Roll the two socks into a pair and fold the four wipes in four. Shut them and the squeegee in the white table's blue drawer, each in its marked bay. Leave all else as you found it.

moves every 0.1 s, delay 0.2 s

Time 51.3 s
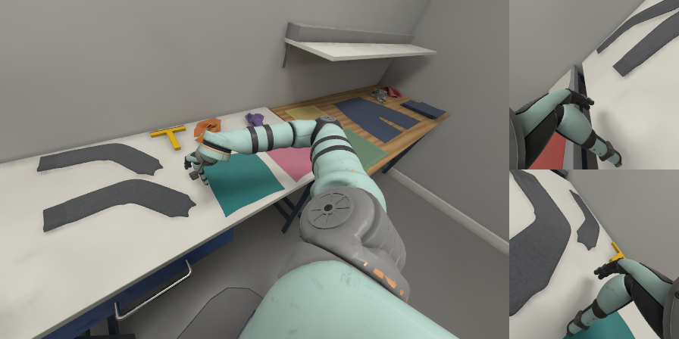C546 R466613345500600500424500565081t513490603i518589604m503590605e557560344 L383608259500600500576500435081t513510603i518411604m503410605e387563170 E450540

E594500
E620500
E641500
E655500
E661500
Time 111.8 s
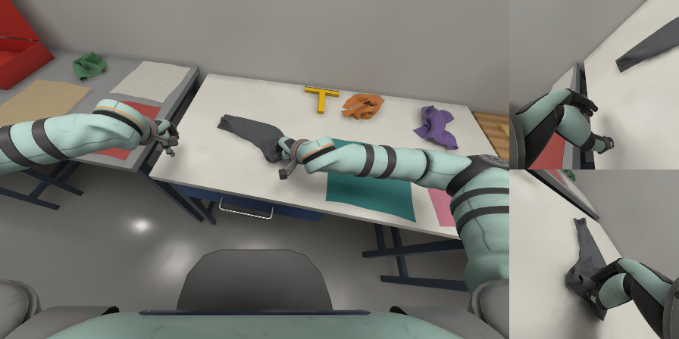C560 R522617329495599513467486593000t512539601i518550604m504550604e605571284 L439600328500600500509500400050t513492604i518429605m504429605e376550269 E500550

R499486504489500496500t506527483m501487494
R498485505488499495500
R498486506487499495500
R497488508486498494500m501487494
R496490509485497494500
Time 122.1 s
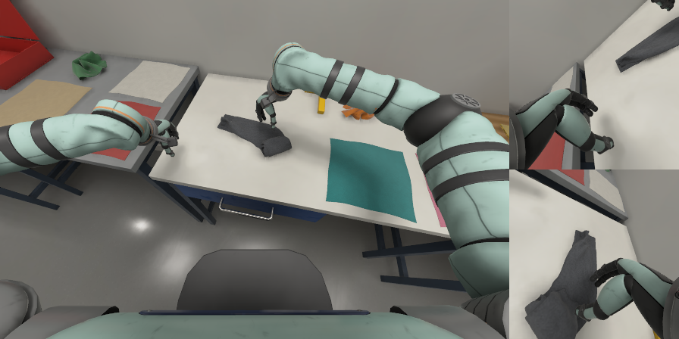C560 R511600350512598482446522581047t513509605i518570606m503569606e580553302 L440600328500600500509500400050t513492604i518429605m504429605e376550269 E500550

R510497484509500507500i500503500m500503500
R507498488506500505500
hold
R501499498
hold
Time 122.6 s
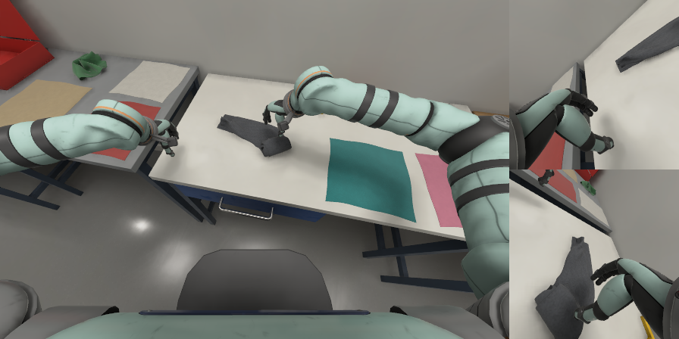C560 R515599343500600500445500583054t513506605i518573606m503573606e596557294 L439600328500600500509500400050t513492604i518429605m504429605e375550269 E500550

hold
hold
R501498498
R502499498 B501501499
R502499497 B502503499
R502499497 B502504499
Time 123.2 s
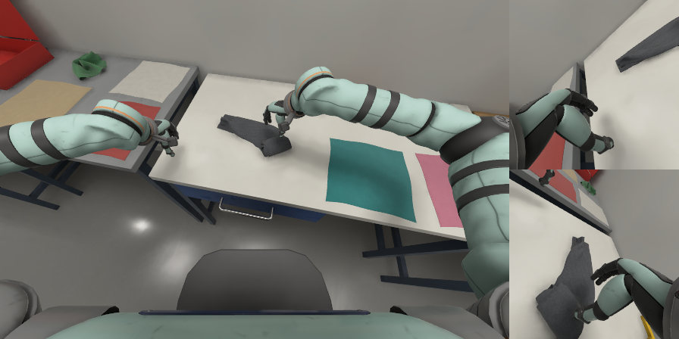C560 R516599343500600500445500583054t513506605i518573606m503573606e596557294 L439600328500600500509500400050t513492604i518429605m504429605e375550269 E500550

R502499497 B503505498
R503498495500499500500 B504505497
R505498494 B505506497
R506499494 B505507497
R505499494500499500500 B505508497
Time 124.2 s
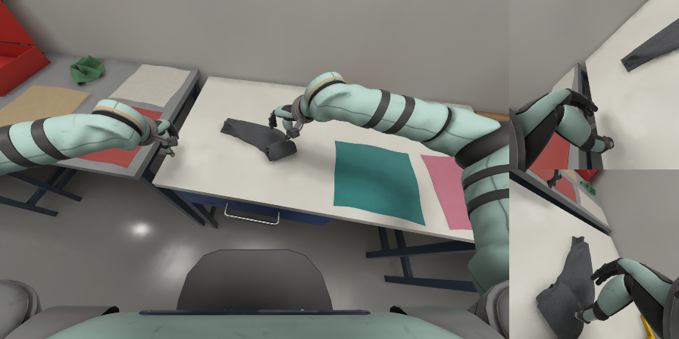C560 R520599338500600500443500582054t513506605i518573606m503573606e602557290 L439600328500600500509500400050t513492604i518429605m504429605e376550268 E500550

R508498492 B508512495
R508498491500499500500 B509512495
R508499491 B509513494
R509500491500499500500 B509514494
R508499491500498500500 B510514494
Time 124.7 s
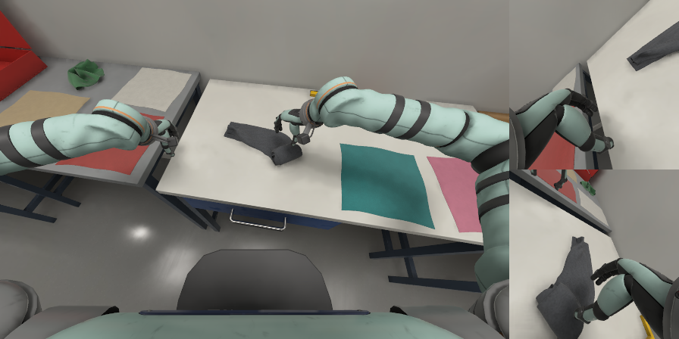C560 R524599334500600500441500581054t513506605i518573606m503573606e607556287 L439600328500600500509500400050t513492604i518429605m504429605e376550268 E500550

R508498491 B510513494
R509499491499499500500 B509513494
R510499490 B509514494
R509498490500499500500 B510514494
R508498491500498500500 B510513494
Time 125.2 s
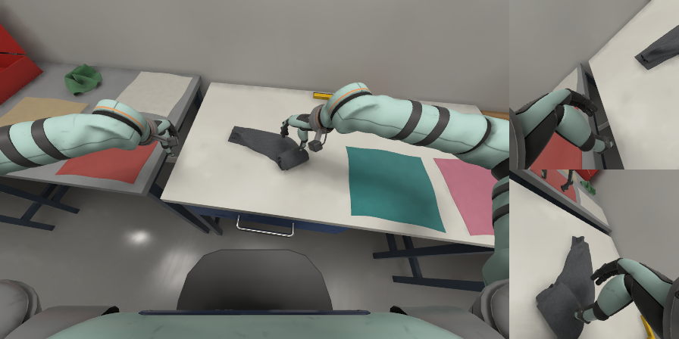C560 R529599330500600500439500580054t513506605i518573606m503573606e612555282 L439600328500600500509500400050t513492604i518429605m504429605e376550268 E500550

R508499492 B509513494
R509499492500499500500 B508513495
R509498491 B509513495
R508498491500499500500 B509512495
R508499493500499500500 B508511495
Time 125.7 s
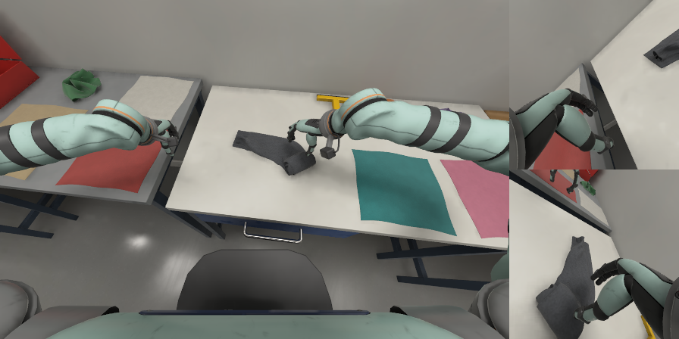C560 R533599325500600500438500578054t513506605i518573606m503573606e616554277 L439600328500600500509500400050t513492604i518429605m504429605e376550268 E500550

R507499493500499500500 B507511495
R507498493500499500500 B507511495
R507498493500499500500 B507510496
R506499494500499500500 B506509496
R505499495 B505508496
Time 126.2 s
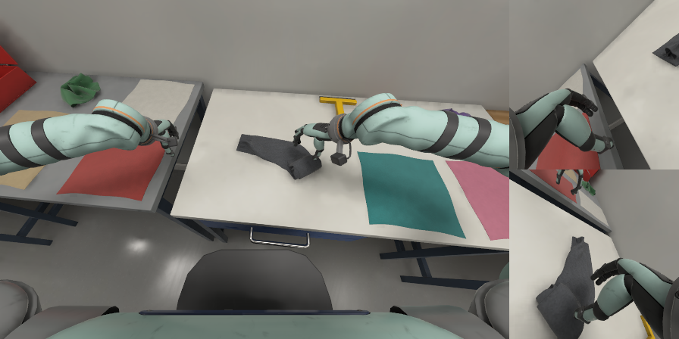C560 R537599322500600500436500577054t513506605i518573606m503573606e620552273 L439600328500600500509500400050t513492604i518429605m504429605e376550268 E500550

R505499495 B505507497
R505499495500499500500 B505506498
R504499496 B504505498
R503499497 B503504498
R503498497 B502504498
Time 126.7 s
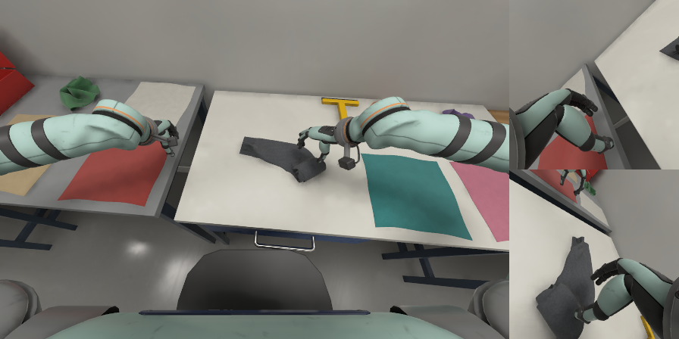C560 R540599319500600500435500576054t513506605i518573606m503573606e622550270 L439600328500600500509500400050t513492604i518429605m504429605e376550269 E500550

R502498497
B501501499
R501499498
hold
hold
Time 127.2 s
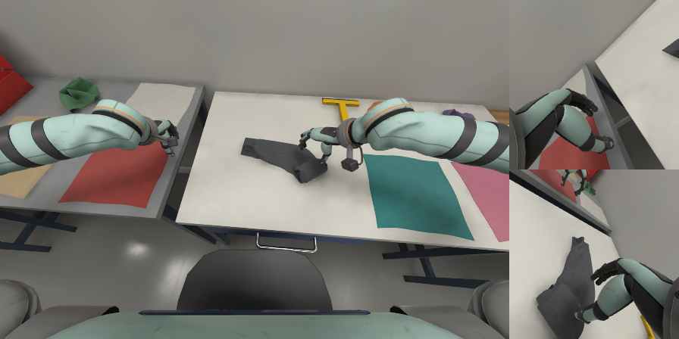C560 R541599319500600500435500576054t513506605i518573606m503573606e623550269 L439600328500600500509500400050t513492604i518429605m504429605e376550269 E500550

hold
R503501495502501501500m500499500
R506504491504503503500t500503500i500499500
R509507488506505505500t501516499i500491500m500494499
R510509486508505506500t500503500i500497500m500495500
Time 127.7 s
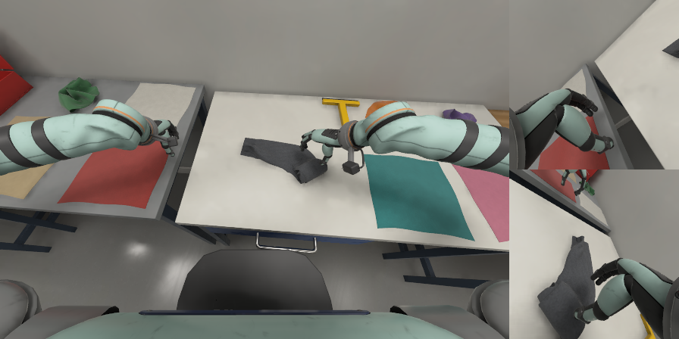C560 R542600317499600502436498577054t513506605i518573606m503573606e624550267 L439600328500600500509500400050t513492604i518429605m504429605e375550269 E500550

R509511487509505506500t500502500i500497500m500495500
R507512490508506506500t500505499i500496499m500497500
R504512493506505505500t501516497i500490498m500495499
R502512496505503503500t500500499i500499500m500499500
R501513498503502502500t499495500i500501500m500499500
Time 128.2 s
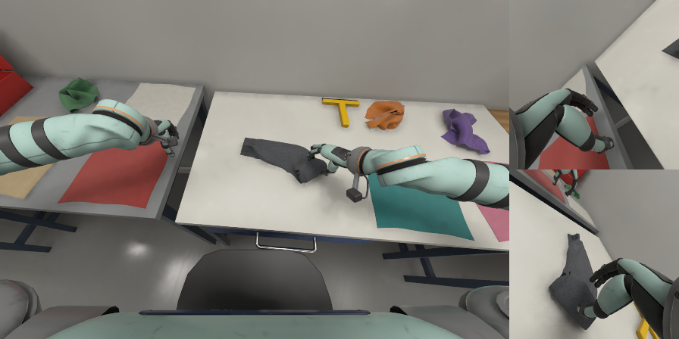C560 R546606312489598517445480581037t513516604i518565605m503566605e629554255 L439600328500600500509500400050t513492604i518429605m504429605e375550269 E500550

R500513499t499492501
R499514500
R499514501
R499511501
R499507500
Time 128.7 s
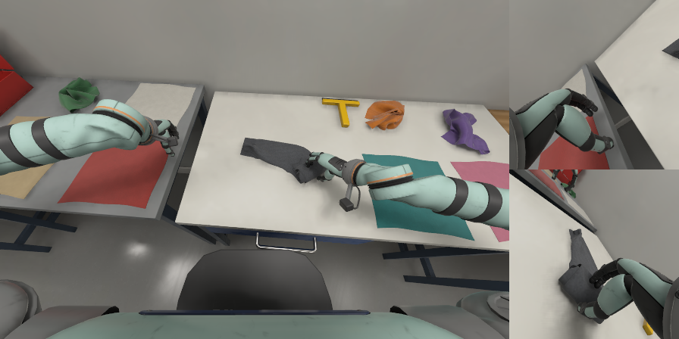C560 R546614312487597521448475582037t512515604i518564605m503565605e629562251 L439600328500600500509500400050t513492604i518429605m504429605e375550269 E500550

R499503500
hold
Ri500500501
Rt501499501
hold
hold
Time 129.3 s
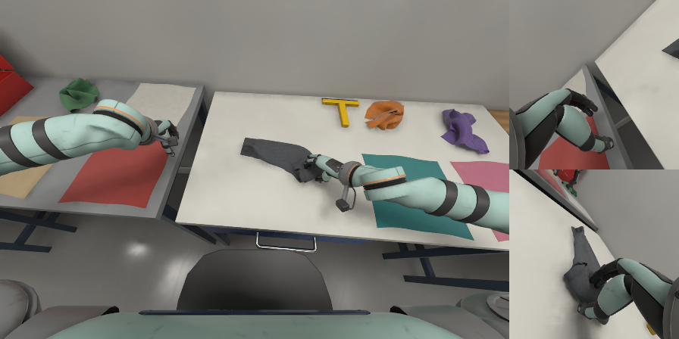C560 R546617313487597520448476582037t512515604i518564606m503565605e629565252 L439600329500600500509500400050t513492604i518429605m504429605e375550270 E500550

R500502500t501502500i500498500m500498500
Rt501505499i500495499
Rt502515497i500490498m500496499
Rt502522494i500485496m500493498
Rt501516496i500488497
Rt500505499i500494499m500496500
Rt500497502i500498500
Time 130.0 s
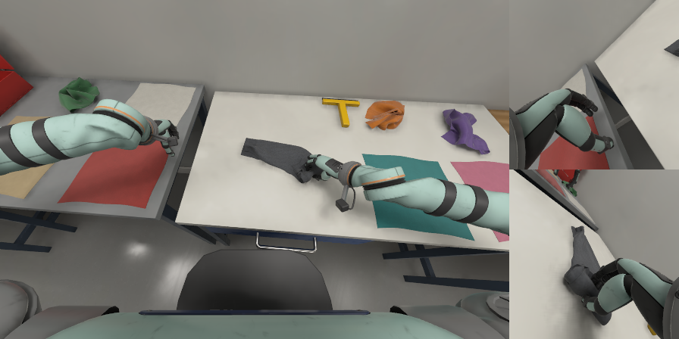C560 R546617313487597521448476582014t514531601i518555604m503559603e629565252 L439600328500600500509500400050t513492604i518429605m504429605e375550269 E500550

Rt500495502i500499500m500500501
Rt500496502i500499501
Rt500496501i500501501m500500501
Rt499494501i500502501
Rt499495501m500498501
Rt500499501i500499501m500499501
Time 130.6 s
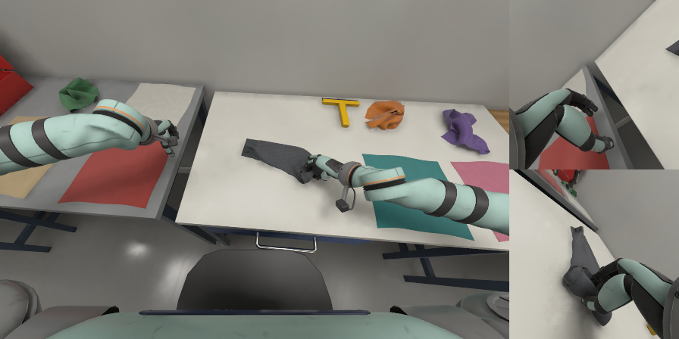C560 R546617313487597521448475582017t513526603i518554605m503558604e629565252 L439600328500600500509500400050t513492604i518429605m504429605e375550269 E500550

Rm500496501
Rt501506499i500497499m500498500
Rt502519494i499489496m500493498
Rt503528488i499482492m501490496
Rt504531483i499478490m501488495
Ri499479490m501489496
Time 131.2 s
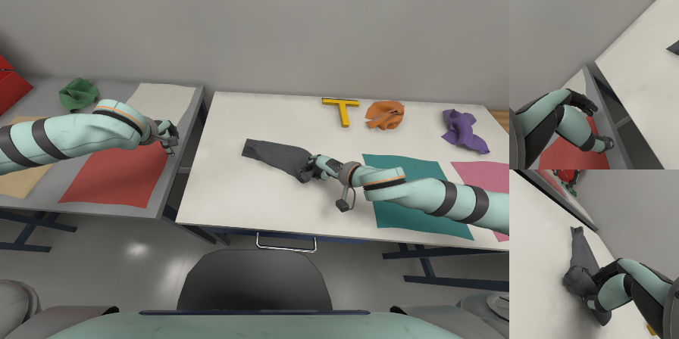C560 R546617313487597521448475582008t513532602i517551604m503554604e629565252 L439600328500600500509500400050t513492604i518429605m504429605e375550269 E500550

Rt504527484
R500501499t504527484i499478489m500489496
Rt504528484i498477489
hold
Rt504528483i498476489m500488495
hold
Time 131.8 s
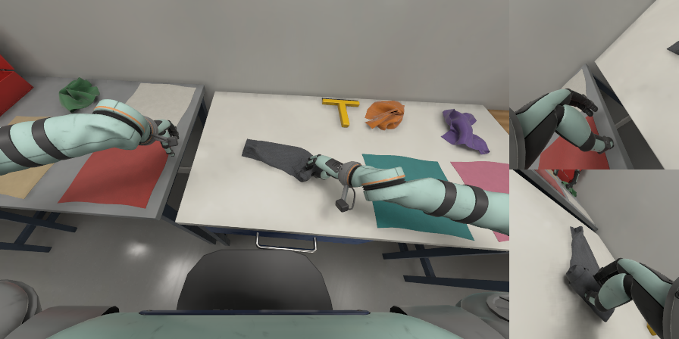C560 R546617313487597521448475582004t514535602i518550604m504552604e629565252 L439600328500600500509500400050t513492604i518429605m504429605e375550269 E500550

Rt504529482
R501502499i498476487m501488495
hold
Ri498475487
Rm500487495
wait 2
R500501499499500499500
R500498500496499498500
R500494501493499496500t504530482
R499489502491499494500
R498486502489498492500
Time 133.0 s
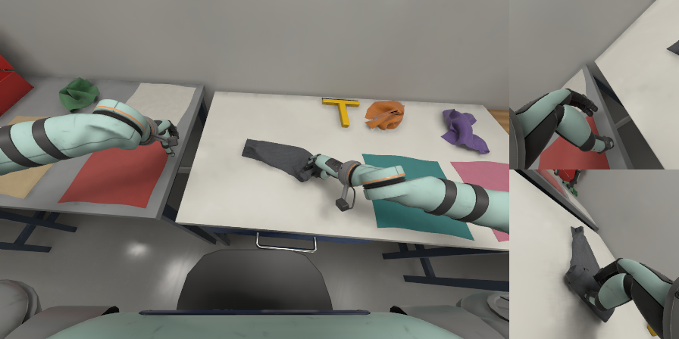C560 R546616313488597519447477582003t513535602i518550605m503551605e628564253 L439600328500600500509500400050t513492604i518429605m504429605e375550269 E500550

R497486503488497491500
R496487503488496491500i498475487m501488494
R495488504489495492500t505531481
R495489505490494492500
R494490507490493491500
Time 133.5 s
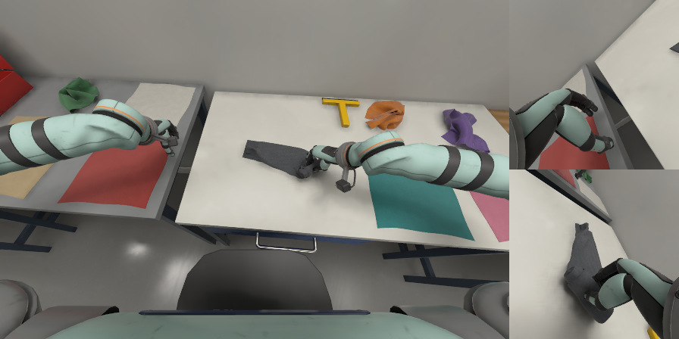C560 R545611314502600499442502581003t514534602i518549605m504550604e625555265 L439600328500600500509500400050t513492604i518429605m504429605e375550269 E500550

R492491508490493491500
R491493508490493492500
R491494508491493492500
R492495507493494493500
R495497505495496495500
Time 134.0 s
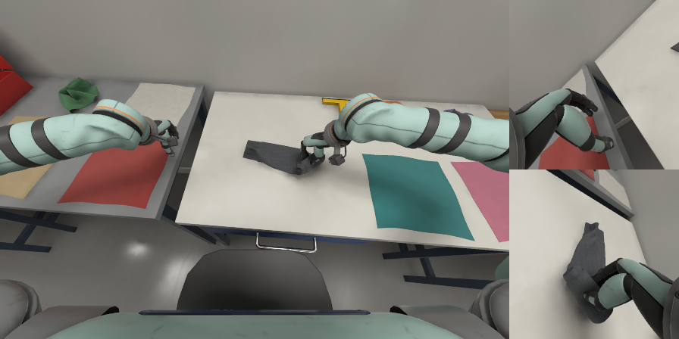C560 R542606318519596481434527570003t515534603i519549605m505550604e616551278 L439600328500600500509500400050t513492604i518429605m504429605e375550269 E500550

R498498501
hold
R500499499
hold
hold
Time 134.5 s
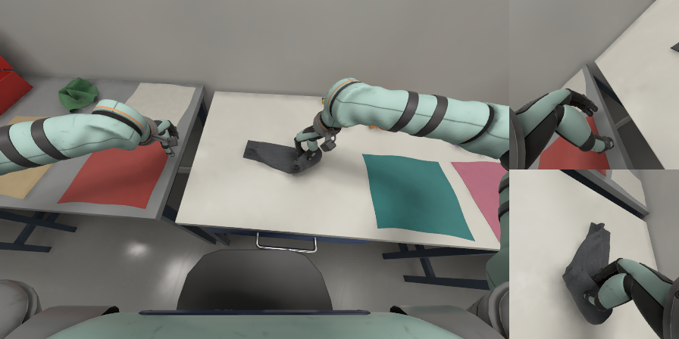C560 R539605320527593475432537564003t515534603i519549605m505549604e610550285 L439600328500600500509500400050t513492604i518429605m504429605e375550269 E500550

hold
hold
R498499501498498497500
R495499503495496494500
R491500505494493492500
R489501506493491490500
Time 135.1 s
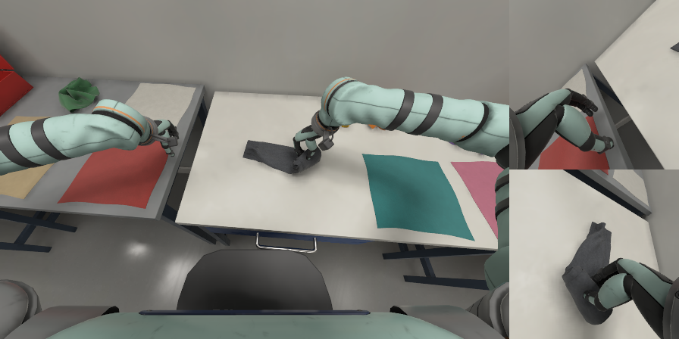C560 R539605321530591473432541561003t515533603i519549605m505549604e609550286 L439600328500600500509500400050t513492604i518429605m504429605e375550269 E500550

R489501506492491489500
R489502506492491489500t503532480
R489504505493491489500
R489505505494491489500
R489508504494491490500
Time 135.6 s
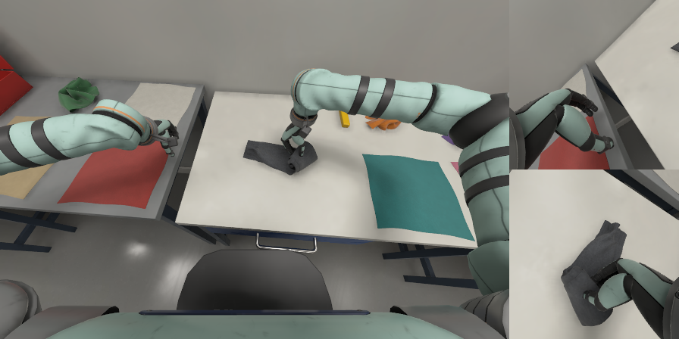C560 R534607324552579467434561543003t515533603i519549605m505549604e594548296 L439600328500600500509500400050t513492604i518429605m504429605e376550269 E500550

R490510504495491491500m499489495
R492509503497493492500
R495507501498496494500
Rt504533480i498475487
R501500499500499500500
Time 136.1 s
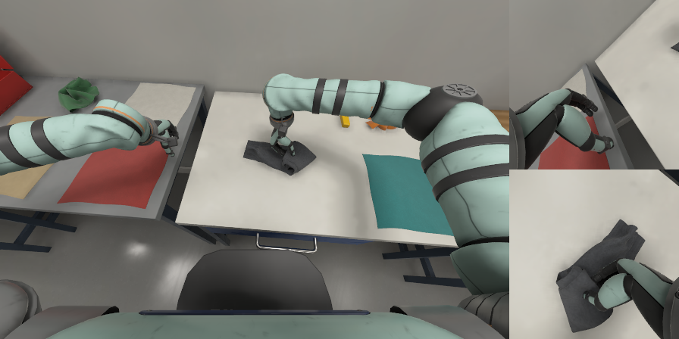C560 R529611327569565469441576527003t515533603i518549605m504549604e578550303 L440600328500600500509500400050t513492604i518429605m504429605e376550269 E500550

R501499499i498475487m500489495
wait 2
Rt504534479i498474486
hold
R501499500
Rm501489494
hold
